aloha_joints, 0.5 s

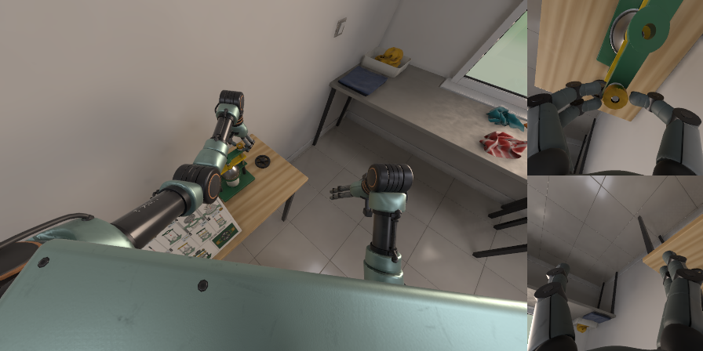R joints 0 7 127 1 -110 -89, 436 -284 263, 27 -11 -96, 1 99 -11, 126, tips 0 -75 146, 12 74 147, -12 74 147. L joints 46 -6 53 -4 -99 -102, 640 179 233, 0 0 -100, 28 96 0, 35, tips 0 27 129, 12 -25 131, -12 -25 130. Torso joints 895. Base. Camera 123 8 842, 53 6 -85, 12 -99 0
[0.810, -0.109, 0.922, -0.075, -1.734, -1.788, 0.28, 0.000, 0.027, 0.129, 0.012, -0.025, 0.131, -0.012, -0.025, 0.130, -0.007, 0.129, 2.214, 0.011, -1.928, -1.550, 1.00, 0.000, -0.075, 0.146, 0.012, 0.074, 0.147, -0.012, 0.074, 0.147, 0.895, 0.000, 0.000, 0.000]

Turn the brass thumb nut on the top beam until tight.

[0.810, -0.110, 0.923, -0.075, -1.734, -0.702, 0.27, 0.000, 0.027, 0.129, 0.012, -0.025, 0.131, -0.012, -0.025, 0.130, -0.007, 0.129, 2.213, 0.011, -1.928, -1.550, 1.00, 0.000, -0.075, 0.146, 0.012, 0.074, 0.147, -0.012, 0.074, 0.147, 0.895, 0.000, 0.000, 0.000]
